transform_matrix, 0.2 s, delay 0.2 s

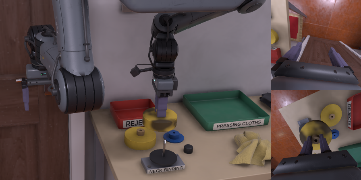R 241 -87 172, -1 -1 -100, 99 -15 0, 27. L 265 277 219, 0 0 -100, 0 100 0, 94. Base. Camera -936 373 819, 87 -27 -42, -28 -96 5
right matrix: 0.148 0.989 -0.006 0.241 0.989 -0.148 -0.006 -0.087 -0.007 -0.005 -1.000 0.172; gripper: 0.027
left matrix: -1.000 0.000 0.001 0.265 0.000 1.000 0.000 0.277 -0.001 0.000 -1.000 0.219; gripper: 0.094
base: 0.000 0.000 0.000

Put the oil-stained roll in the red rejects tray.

right matrix: 0.149 0.989 -0.003 0.334 0.989 -0.149 -0.003 -0.087 -0.003 -0.002 -1.000 0.151; gripper: 0.021
left matrix: -1.000 0.000 0.000 0.265 0.000 1.000 0.000 0.277 0.000 0.000 -1.000 0.219
